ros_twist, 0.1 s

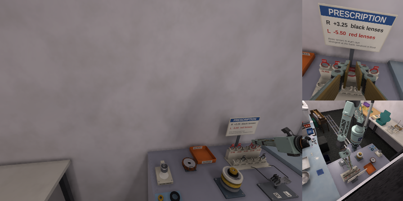R 664 -610 202, 81 -2 -59, -1 -100 1, 18. Camera 72 199 757, 93 -11 -34, -12 -99 0

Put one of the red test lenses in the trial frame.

twist: {linear: {x: -0.226, y: -0.029, z: -0.016}, angular: {x: 0.00, y: 0.00, z: 0.00}}
gripper: {position: 0.014}
